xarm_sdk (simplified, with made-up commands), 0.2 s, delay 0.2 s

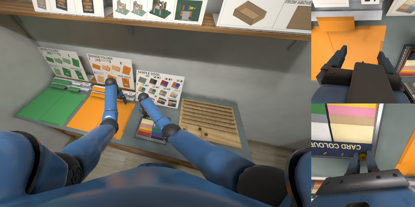R 548 113 49, 0 0 -100, -7 100 0, 24. L 635 339 112, 8 -1 -100, -36 -93 -2, 94. Base. Camera 103 4 833, 58 3 -81, 6 -100 0
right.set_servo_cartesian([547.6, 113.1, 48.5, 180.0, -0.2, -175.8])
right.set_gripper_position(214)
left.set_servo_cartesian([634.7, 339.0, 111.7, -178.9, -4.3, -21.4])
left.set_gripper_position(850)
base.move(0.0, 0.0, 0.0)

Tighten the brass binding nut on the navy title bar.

right.set_servo_cartesian([547.8, 113.2, 48.3, 180.0, -0.2, -227.2])
right.set_gripper_position(114)
left.set_servo_cartesian([634.9, 339.2, 111.5, -178.9, -4.3, -21.4])
base.move(0.0, 0.1, 0.0)
